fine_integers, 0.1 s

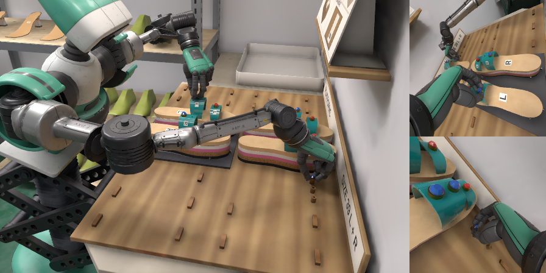R 782 -79 38, 5 1 -100, 94 34 5, 9, tips 15 35 124, 23 59 125, 6 58 125, -10 40 61, -21 40 56. L 425 122 141, 0 0 -100, -64 76 0, 8, tips 14 -35 124, 24 -58 125, 6 -57 124, -10 -43 56, -22 -42 51. Base. Camera 666 -846 581, -18 84 -51, 98 21 0
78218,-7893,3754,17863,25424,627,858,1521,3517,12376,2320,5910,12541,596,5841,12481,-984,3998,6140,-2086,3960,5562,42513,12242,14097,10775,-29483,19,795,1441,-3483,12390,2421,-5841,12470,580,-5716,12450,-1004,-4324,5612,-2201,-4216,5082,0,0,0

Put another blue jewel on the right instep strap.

78253,-7894,4174,17864,25424,630,0,1515,4118,12196,2262,5610,12455,585,5494,12326,-987,3999,5887,-2100,3965,5423,42476,12224,13984,10762,-29467,4,976,1444,-3370,12397,2423,-5994,12473,579,-5866,12453,-1014,-4339,5605,-2148,-4168,5120,4,-3,-2
